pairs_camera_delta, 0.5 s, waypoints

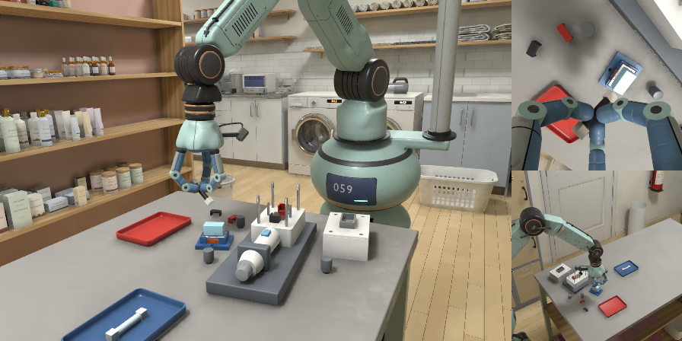R -112 43 801, -2 97 25, -13 24 -96, 7, tips 0 -13 132, 8 4 131, -10 7 133. Base. Camera 1145, -3 -97 -26

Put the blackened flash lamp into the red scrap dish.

position x=-85 y=+31 z=+35 rotation rx=-23.9 ry=+58.6 rz=+12.8 grip=-7 thumb thumb_x=+0 thumb_y=+2 thumb_z=-1 index index_x=+0 index_y=+0 index_z=+0 middle middle_x=+2 middle_y=-3 middle_z=-2 | base forward=+0 left=+0 turn_left=+0.0
